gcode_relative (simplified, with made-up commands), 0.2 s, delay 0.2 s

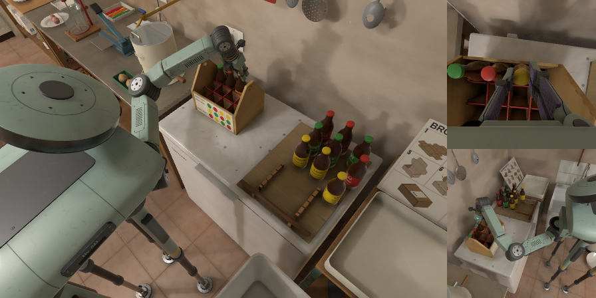R 828 23 193, 42 -1 -91, -4 -100 0, 27. Base. Camera 42 -525 945, 44 40 -81, 58 -81 -8

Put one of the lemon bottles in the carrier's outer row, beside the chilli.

G91 G1 X-0.1 Y0.3 Z-1.3 A0.0 B0.0 C0.0 S0.1
